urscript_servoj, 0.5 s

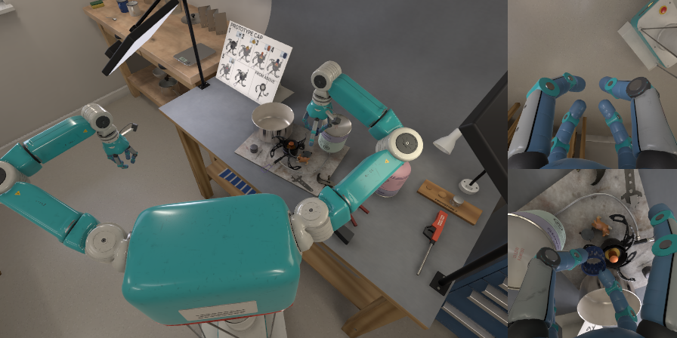R joints 91 85 -55 103 111 -110 -20, 416 -372 1060, 0 0 -100, 44 90 0, 21, tips 0 -16 122, 75 0 122, 0 18 122, -80 0 120. L joints 110 85 -89 111 -67 89 -42, 418 331 995, 0 0 -100, 0 -100 0, 25, tips 0 19 123, 19 0 123, 0 -19 123, -19 0 123. Torso joints 340. Base. Camera -258 -107 1737, 61 -3 -79, -11 -99 -5
servoj([1.5809, 1.4826, -0.9581, 1.7929, 1.9361, -1.9196, -0.3435]) # right
rq_move(213) # right
set_thumb([0.000, -0.016, 0.122]) # right
set_index([0.075, 0.000, 0.122]) # right
set_middle([0.000, 0.018, 0.122]) # right
set_ring([-0.080, 0.000, 0.120]) # right
servoj([1.9147, 1.4775, -1.5579, 1.9419, -1.1668, 1.5613, -0.7417]) # left
rq_move(204) # left
set_thumb([0.000, 0.019, 0.123]) # left
set_index([0.019, 0.000, 0.123]) # left
set_middle([0.000, -0.019, 0.123]) # left
set_ring([-0.019, 0.000, 0.123]) # left
set_torso([0.340])
set_base([0.000, 0.000, 0.0000])

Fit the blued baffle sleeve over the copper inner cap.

servoj([1.5283, 1.2334, -1.0280, 1.7374, 1.7904, -1.7954, -0.2293]) # right
rq_move(242) # right
set_thumb([0.000, -0.006, 0.117]) # right
set_middle([0.000, 0.003, 0.114]) # right
set_ring([-0.079, 0.000, 0.121]) # right
rq_move(203) # left
set_index([0.020, 0.000, 0.123]) # left
set_middle([0.000, -0.020, 0.123]) # left
set_ring([-0.020, 0.000, 0.123]) # left
set_base([0.000, 0.000, -0.0001])
